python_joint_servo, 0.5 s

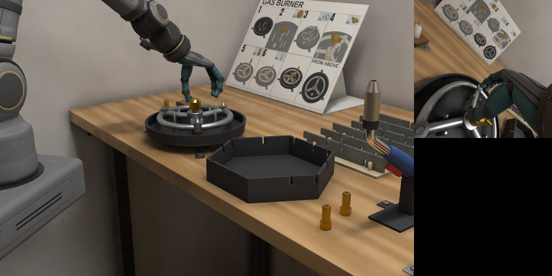R joints 8 14 -20 116 -34 14 49, 470 -237 945, 6 -6 -100, 70 -71 8, 52, tips 13 6 104, 17 71 106, 3 70 105. Torso joints 524. Base. Camera -659 -649 1255, 89 32 -33, 33 -94 -2
arm.servo_j([0.146, 0.242, -0.351, 2.021, -0.595, 0.240, 0.862])
arm.gripper.move(0.052)
arm.move_thumb(0.013, 0.006, 0.104)
arm.move_index(0.017, 0.071, 0.106)
arm.move_middle(0.003, 0.070, 0.105)
torso.move(0.524)
base.move(0.000, 0.000, 0.000)

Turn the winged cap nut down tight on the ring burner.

arm.servo_j([0.325, 0.246, -0.268, 2.030, -0.576, 0.122, 0.736])
arm.gripper.move(0.048)
arm.move_thumb(0.012, 0.010, 0.105)
